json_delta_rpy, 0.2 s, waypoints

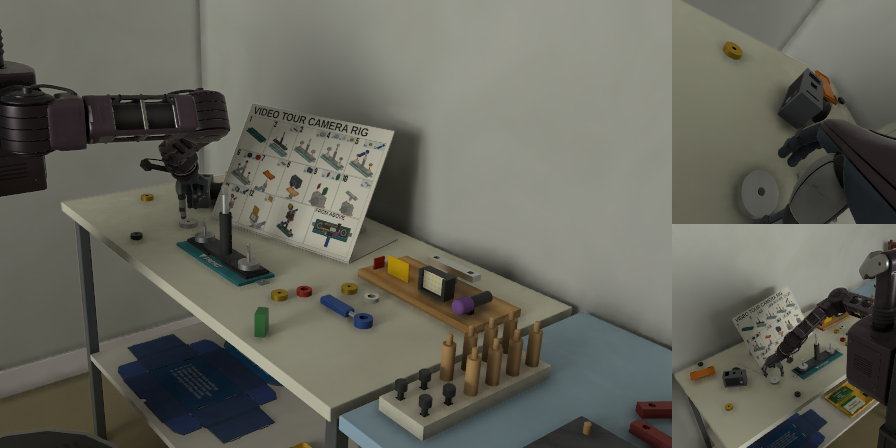R 494 117 43, 0 0 -100, 71 71 0, 60, tips 12 3 105, 20 76 105, 5 75 105, -8 34 56, -18 33 50. Base. Camera -287 -1436 636, 59 74 -34, 79 -61 3

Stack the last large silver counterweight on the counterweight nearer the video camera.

{"arm": {"position": {"x": 0.4, "y": 0.3, "z": -8.4}, "thumb": {"thumb_x": 0.0, "thumb_y": 0.3, "thumb_z": 0.0}, "index": {"index_x": -0.1, "index_y": -0.6, "index_z": 0.0}, "middle": {"middle_x": 0.0, "middle_y": -0.4, "middle_z": 0.0}, "ring": {"ring_x": -0.1, "ring_y": 0.0, "ring_z": 0.0}, "little": {"little_x": 0.2, "little_y": 0.0, "little_z": 0.1}}, "base": {"forward": 0.1, "left": 0.1, "turn_left": 0.0}}
